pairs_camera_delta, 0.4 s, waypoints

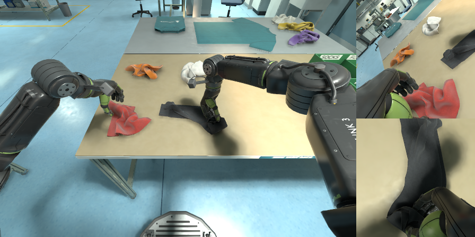R 156 1 644, 40 91 11, -36 5 93, 24, tips 15 28 124, 21 66 125, 4 66 125, -12 67 122, -28 69 109. L -227 -46 542, 0 61 79, -22 78 -59, 54, tips 15 -12 124, 21 -81 125, 4 -81 125, -13 -82 122, -28 -84 109. Base. Head 0 50. Camera 1334, 0 -64 -77

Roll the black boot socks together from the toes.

R: position x=-14 y=-32 z=-6 rotation rx=+0.2 ry=+0.0 rz=+0.0 grip=+2 thumb thumb_x=+0 thumb_y=-2 thumb_z=+0 index index_x=+0 index_y=+2 index_z=+0 middle middle_x=+0 middle_y=+2 middle_z=+0 ring ring_x=+0 ring_y=+2 ring_z=+0 little little_x=+0 little_y=+2 little_z=+0 | L: position x=+0 y=+0 z=+0 rotation rx=+0.0 ry=-0.1 rz=+0.1 grip=+1 thumb thumb_x=+1 thumb_y=+0 thumb_z=+0 index index_x=+0 index_y=+0 index_z=+0 middle middle_x=+0 middle_y=+0 middle_z=+0 ring ring_x=+0 ring_y=+0 ring_z=+0 little little_x=+0 little_y=+0 little_z=+0 | base forward=+0 left=+0 turn_left=+0.0
